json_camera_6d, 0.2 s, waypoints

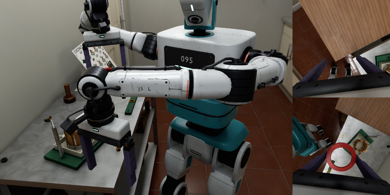R -148 -91 927, 7 88 47, -99 12 -8, 115. L -94 197 634, 7 88 46, -87 -17 46, 121. Base. Camera 641, -7 -88 -46
{"right": {"position": [-0.148, -0.091, 0.927], "rotation": [0.133, 0.454, -0.881, -0.989, 0.124, -0.085], "gripper": 0.115}, "left": {"position": [-0.094, 0.197, 0.634], "rotation": [-0.486, 0.436, -0.758, -0.871, -0.173, 0.459], "gripper": 0.121}, "base": [0.000, 0.000, 0.000]}

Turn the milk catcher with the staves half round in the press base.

{"right": {"position": [-0.148, -0.092, 0.928], "rotation": [0.133, 0.453, -0.881, -0.989, 0.124, -0.085], "gripper": 0.105}, "left": {"position": [-0.095, 0.196, 0.635], "rotation": [-0.486, 0.436, -0.758, -0.871, -0.172, 0.460], "gripper": 0.120}, "base": [0.000, 0.000, -0.076]}
